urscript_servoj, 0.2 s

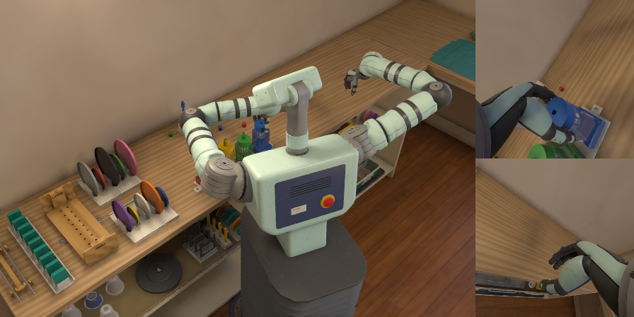R joints 70 114 -60 113 104 -58 50, 484 -459 202, 1 0 -100, 99 -13 1, 30, tips 13 18 104, 20 61 105, 6 61 105. L joints 97 24 -71 103 94 -122 140, 479 -71 135, -1 0 -100, -100 -4 1, 63, tips 13 -1 105, 20 -77 105, 5 -77 105. Torso joints 187. Base. Camera -902 561 1361, 68 -26 -68, -36 -93 0
servoj([1.2189, 1.9947, -1.0537, 1.9650, 1.8128, -1.0055, 0.8736]) # right
rq_move(159) # right
set_thumb([0.013, 0.018, 0.104]) # right
set_index([0.020, 0.061, 0.105]) # right
set_middle([0.006, 0.061, 0.105]) # right
servoj([1.6944, 0.4135, -1.2319, 1.7982, 1.6341, -2.1325, 2.4407]) # left
rq_move(55) # left
set_thumb([0.013, -0.001, 0.105]) # left
set_index([0.020, -0.077, 0.105]) # left
set_middle([0.005, -0.077, 0.105]) # left
set_torso([0.187])
set_base([0.000, 0.000, 0.0000])

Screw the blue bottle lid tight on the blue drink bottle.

servoj([1.2197, 1.9944, -1.0527, 1.9664, 1.8121, -1.0070, 0.8760]) # right
set_middle([0.006, 0.062, 0.105]) # right
servoj([1.8196, 0.3614, -1.3395, 1.7018, 1.8317, -2.2328, 2.7787]) # left
rq_move(84) # left
set_thumb([0.013, -0.006, 0.105]) # left
set_index([0.020, -0.072, 0.105]) # left
set_middle([0.006, -0.073, 0.105]) # left
set_base([0.000, 0.000, -0.0001])
